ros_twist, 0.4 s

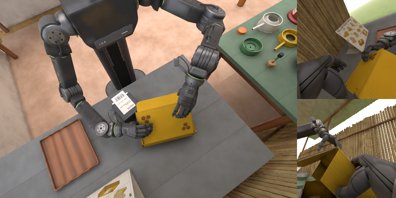R 525 -69 123, 17 91 -37, 64 19 75, 46, tips 13 11 105, 17 70 105, 3 69 105, -11 67 103, -23 63 92. L 544 64 229, -11 -18 -98, -71 70 -5, 80, tips 12 7 104, 18 -86 105, 3 -86 105, -10 -86 102, -23 -84 88. Base. Camera 683 -113 800, -35 15 -92, 51 86 -6

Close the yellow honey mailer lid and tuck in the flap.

right_twist: {linear: {x: 0.000, y: -0.001, z: 0.000}, angular: {x: 0.00, y: 0.00, z: 0.00}}
right_gripper: {position: 0.031}
right_thumb: {thumb_x: 0.000, thumb_y: 0.000, thumb_z: 0.000}
right_index: {index_x: 0.000, index_y: 0.000, index_z: 0.000}
right_middle: {middle_x: 0.000, middle_y: 0.000, middle_z: 0.000}
right_ring: {ring_x: 0.000, ring_y: 0.000, ring_z: 0.000}
right_little: {little_x: 0.000, little_y: 0.000, little_z: 0.000}
left_twist: {linear: {x: -0.043, y: -0.071, z: -0.081}, angular: {x: 0.43, y: -0.01, z: 0.05}}
left_gripper: {position: 0.080}
left_thumb: {thumb_x: 0.000, thumb_y: 0.005, thumb_z: 0.000}
left_index: {index_x: 0.000, index_y: -0.006, index_z: -0.001}
left_middle: {middle_x: 0.000, middle_y: -0.008, middle_z: 0.000}
left_ring: {ring_x: 0.000, ring_y: -0.008, ring_z: 0.000}
left_little: {little_x: -0.001, little_y: -0.003, little_z: -0.004}
cmd_vel: {linear: {x: 0.000, y: 0.000}, angular: {z: 0.000}}
